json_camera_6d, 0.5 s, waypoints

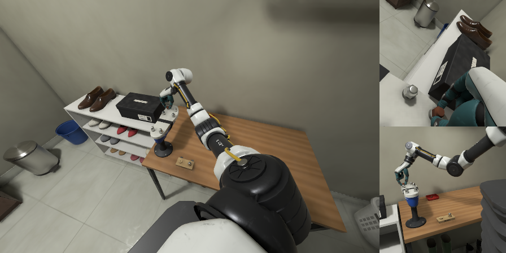R -135 -124 782, 0 69 72, -96 -20 19, 3, tips 15 34 124, 16 61 125, 7 45 63, -10 41 57, -21 41 52. Base. Head -47 45. Camera 687, 1 -69 -72
{"arm": {"position": [-0.135, -0.124, 0.782], "rotation": [-0.272, 0.693, -0.668, -0.962, -0.197, 0.188], "gripper": 0.003, "thumb": [0.015, 0.034, 0.124], "index": [0.016, 0.061, 0.125], "middle": [0.007, 0.045, 0.063], "ring": [-0.010, 0.041, 0.057], "little": [-0.021, 0.041, 0.052]}, "base": [0.000, 0.000, 0.000], "head": [-0.819, 0.787]}

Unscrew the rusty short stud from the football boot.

{"arm": {"position": [-0.137, -0.123, 0.782], "rotation": [0.188, 0.707, -0.682, -0.982, 0.127, -0.138], "gripper": 0.008, "thumb": [0.015, 0.031, 0.124], "index": [0.016, 0.065, 0.125], "middle": [0.007, 0.045, 0.063], "ring": [-0.010, 0.041, 0.058], "little": [-0.021, 0.041, 0.052]}, "base": [0.000, 0.000, 0.000], "head": [-0.817, 0.787]}
